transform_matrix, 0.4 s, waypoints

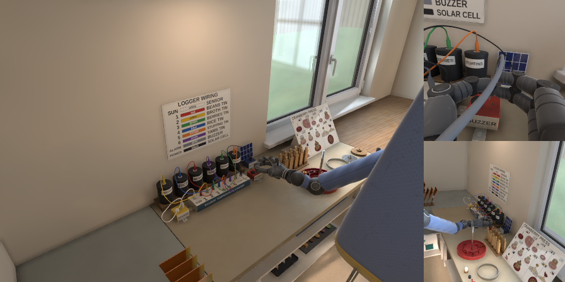R 910 -248 101, 98 17 -8, 18 -98 3, 2, tips 0 -13 159, 15 11 159, -15 10 160. Base. Camera -91 650 937, 76 -45 -46, -52 -85 -3
matrix: 0.071 0.177 0.982 0.910 0.040 -0.984 0.175 -0.248 0.997 0.027 -0.077 0.101; gripper: 0.002; thumb: 0.000 -0.013 0.159; index: 0.015 0.011 0.159; middle: -0.015 0.010 0.160
base: 0.000 0.000 0.000

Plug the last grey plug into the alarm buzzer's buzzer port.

matrix: -0.023 0.312 0.950 0.915 0.222 -0.925 0.309 -0.247 0.975 0.218 -0.048 0.091; gripper: 0.000; thumb: 0.000 0.000 0.150; index: 0.015 0.001 0.154; middle: -0.015 -0.002 0.154
base: 0.000 0.000 -0.001
